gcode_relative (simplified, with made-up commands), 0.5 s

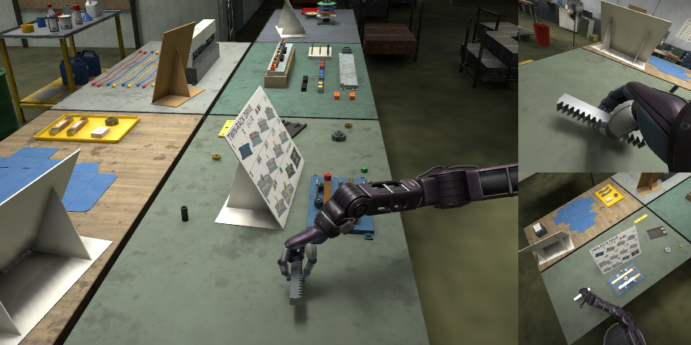R 636 152 55, -3 42 -91, 96 25 8, 16, tips 12 26 104, 20 54 105, 5 54 106, -8 34 48, -18 35 43. Base. Camera 373 934 739, 36 -81 -46, -92 -40 -2

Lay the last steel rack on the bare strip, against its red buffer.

G91 G1 X-51.6 Y-90.3 Z50.8 A0.0 B0.0 C0.0 S0.9
M100 (ring) -1.0 0.9 -0.9
